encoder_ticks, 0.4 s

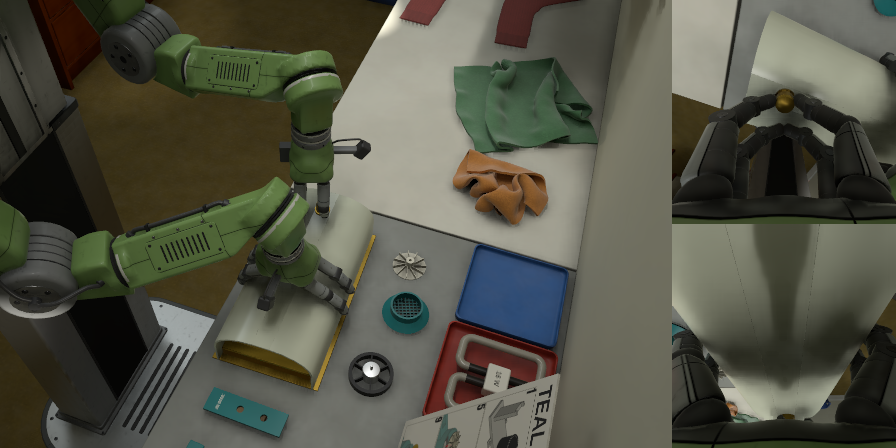R joints -31 -19 34 90 54 -122 -106, 364 30 825, 0 24 -97, -100 -1 0, 126, tips 18 -87 138, 18 86 139, -18 84 140, -18 -85 140. L joints -9 -54 77 82 132 132 -109, 345 156 885, 0 -1 -100, 35 -94 1, 16, tips 20 17 147, 18 -16 147, -18 -6 143, -18 6 143. Torso joints 747. Base. Camera 612 -515 1704, -20 60 -77, 94 34 2
1698,1833,2440,3072,2659,663,846,126,18,-87,138,18,86,139,-18,84,140,-18,-85,140,1948,1431,2923,2982,3550,3548,807,16,20,17,147,18,-16,147,-18,-6,143,-18,6,143,747,0,0,2048

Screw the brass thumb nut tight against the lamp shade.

1698,1833,2438,3071,2658,666,844,126,18,-94,132,18,93,135,-18,90,135,-18,-92,135,1947,1430,2923,2984,3550,3549,811,26,19,22,147,18,-22,146,-18,-14,144,-18,14,144,747,0,0,2048
